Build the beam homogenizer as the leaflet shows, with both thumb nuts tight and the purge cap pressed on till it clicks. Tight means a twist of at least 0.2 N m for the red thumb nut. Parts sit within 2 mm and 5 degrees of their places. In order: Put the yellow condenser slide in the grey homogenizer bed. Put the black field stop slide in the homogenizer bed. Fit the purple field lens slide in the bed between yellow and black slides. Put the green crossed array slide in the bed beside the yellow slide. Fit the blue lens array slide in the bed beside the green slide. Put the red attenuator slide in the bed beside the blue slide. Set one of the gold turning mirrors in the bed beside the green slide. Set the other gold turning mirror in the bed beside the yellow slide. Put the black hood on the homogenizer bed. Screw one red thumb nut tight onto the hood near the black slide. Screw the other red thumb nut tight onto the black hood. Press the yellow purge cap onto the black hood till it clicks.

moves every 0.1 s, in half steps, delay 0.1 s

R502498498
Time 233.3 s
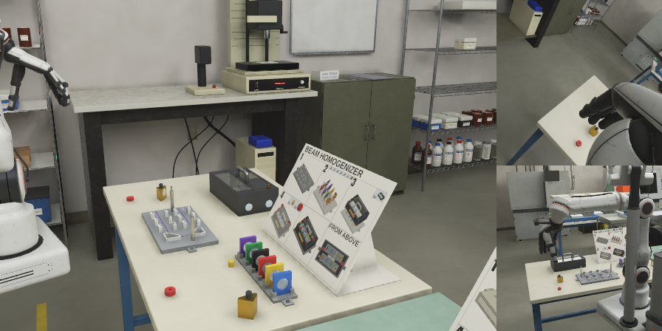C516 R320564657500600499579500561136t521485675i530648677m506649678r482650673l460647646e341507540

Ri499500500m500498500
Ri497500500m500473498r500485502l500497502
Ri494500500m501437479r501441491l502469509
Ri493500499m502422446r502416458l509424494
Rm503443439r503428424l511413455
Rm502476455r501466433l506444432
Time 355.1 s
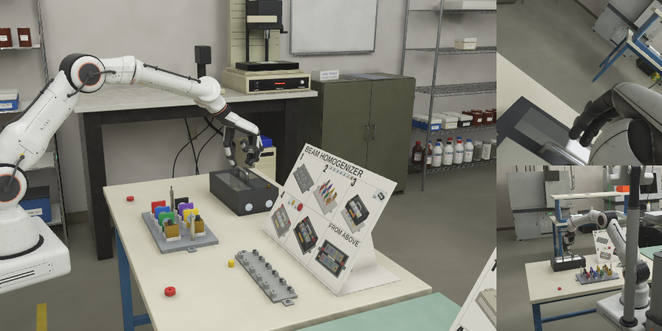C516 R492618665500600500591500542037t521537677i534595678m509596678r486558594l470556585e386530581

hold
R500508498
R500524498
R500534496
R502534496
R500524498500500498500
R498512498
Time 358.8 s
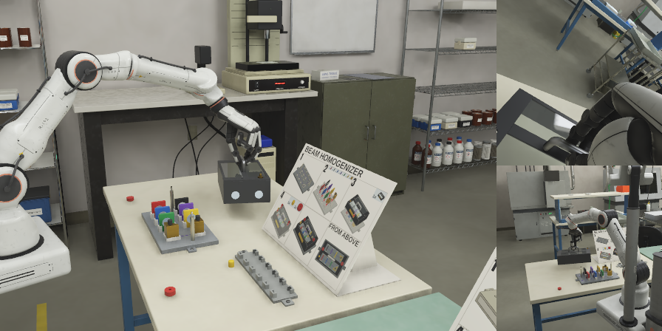C516 R493611649496600496600504501002t521554677i534576679m508578678r486559581l469559573e384528581

R498460450498538502500
R494460449498538502500
R492460449498538502500
R490460449498538502500
R485460453498538502500
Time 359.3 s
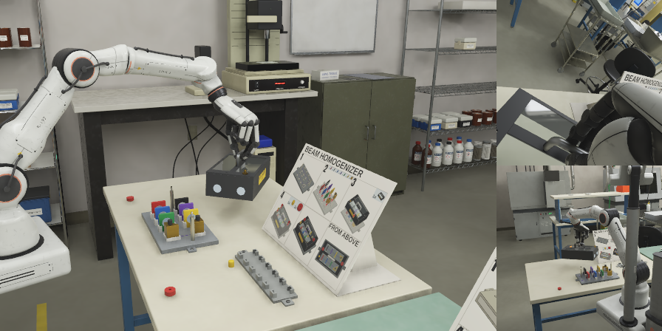C516 R492602636494600498594505465002t521554676i534576679m508578678r486560580l469560573e383527579

R481462457498538502500
R479462456498538502500
R477462458498538502500
R473462460498538502500
R469464462498538500500
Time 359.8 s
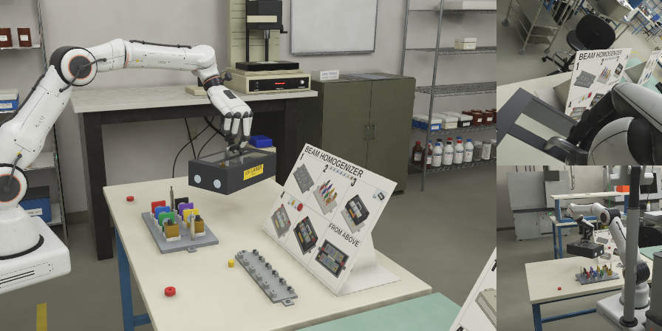C516 R487593625494600500575505434002t521554676i534576679m508578678r486560580l469560573e382525577

R465464463498538500500
R460464467498538502500
R458464469498538502500
R452466469498538502500
R448468470498538502500
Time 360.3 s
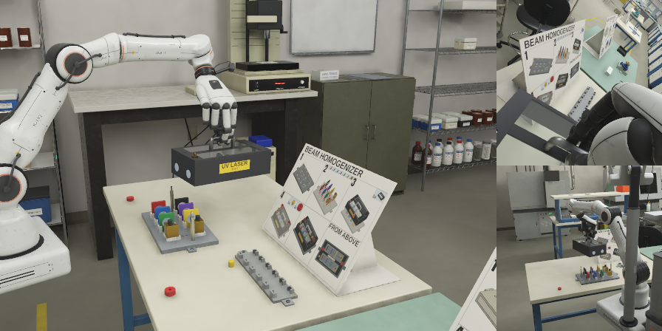C516 R477585616496600502547504412002t521554676i534576679m508578678r486560580l469560573e380523576

R444470472498538502500
R440470476498538502500
R433472477498538502500
R427474477496538502500
R419478478496538504500
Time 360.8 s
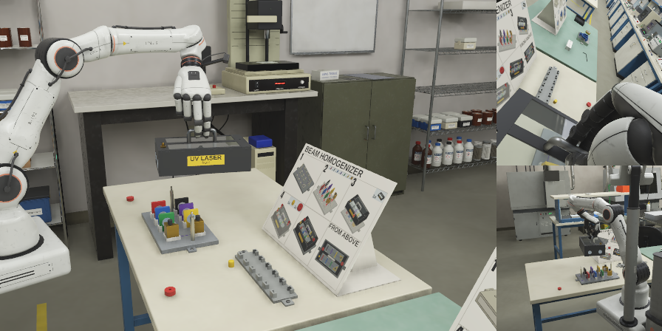C516 R463578611498600503516503401002t521554676i534576679m508578678r486560580l469560573e375520573

R415482480498538504500
R411488480498538504500
R407496479498540506500
R415508480498538506500
R427524481498538506500
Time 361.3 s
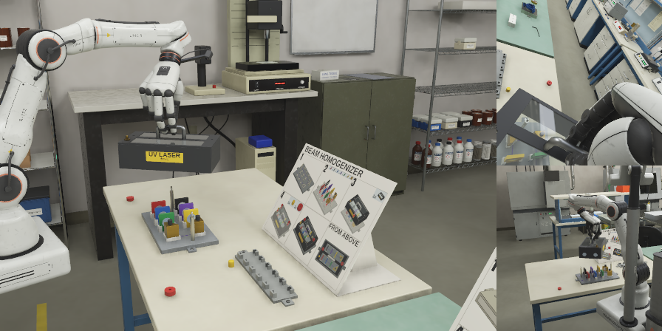C516 R438574606499600502476502403002t521554676i534576679m508578678r486560580l469560573e366514568

R449534480500536506500
R471538480500538504500
R491538479500538504500
R507538484500538504500
R519534487498538502500
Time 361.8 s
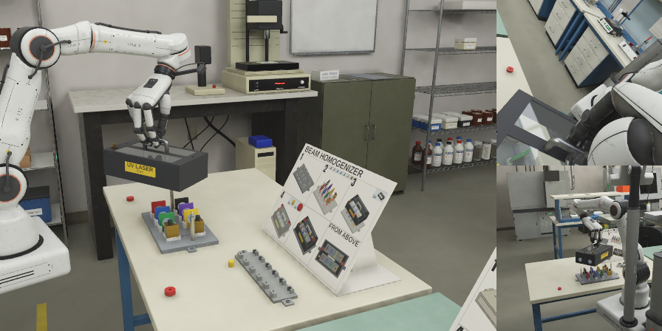C516 R429584601499600502444501417001t521554676i534576679m508578678r486560580l469560573e364513564

R525528490498538500500
R529522490500538500500
R531520492500538500500t505521492i496486494r500501499
R530518494500536500500
R528516496500534500500
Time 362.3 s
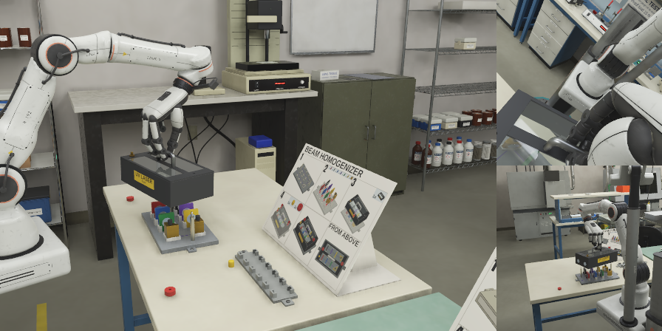C516 R436592600499600500420499440001t521554676i534576679m508578678r486560580l469560573e375517566

R524512496500530500500
R516508497502522498500
R508502497502512498500
R502496498
hold
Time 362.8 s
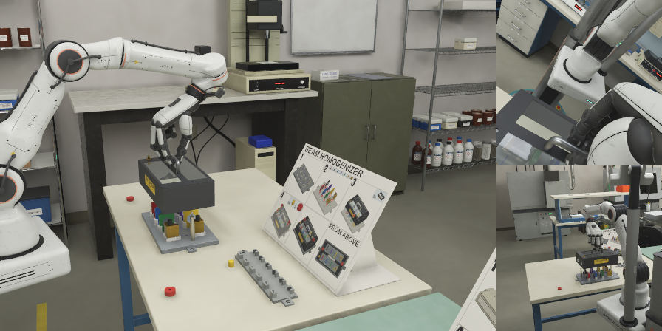C516 R442596599499600500408499461001t521554676i533576679m508577678r486561579l469560572e382521566

hold
hold
hold
hold
R496496500
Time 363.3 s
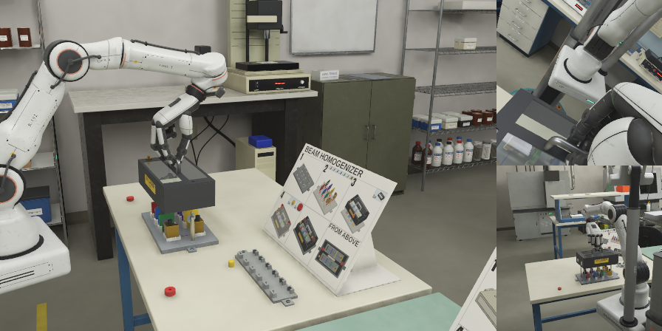C516 R442596599499600500408499461001t521554676i533576679m508577678r486561579l469560572e382521566

R496496500500502500500
hold
hold
R498506500498508498500
R498522502494514498500
